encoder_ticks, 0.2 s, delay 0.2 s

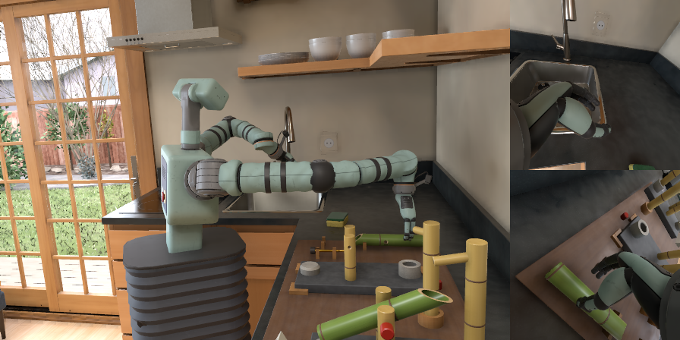R joints 85 47 -70 41 -142 122 -96, 626 -348 74, 15 38 -91, -40 -82 -41, 50, tips 13 8 105, 18 71 106, 3 70 105. L joints 99 72 -81 134 -163 113 -34, 493 195 199, 69 -36 -62, -25 -93 26, 38, tips 13 -14 105, 18 -65 105, 4 -64 105. Torso joints 267. Base. Camera -152 -1497 538, 26 95 -18, 96 -27 -6
3015,2578,1252,2512,436,3432,954,50,13,8,105,18,71,106,3,70,105,3173,2869,1122,3573,191,3337,1658,38,13,-14,105,18,-65,105,4,-64,105,267,0,0,2048

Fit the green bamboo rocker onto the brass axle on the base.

3012,2577,1254,2516,437,3430,961,50,13,8,105,18,71,106,3,70,105,3173,2869,1122,3573,191,3336,1658,38,13,-14,105,18,-64,106,4,-64,105,267,0,0,2048
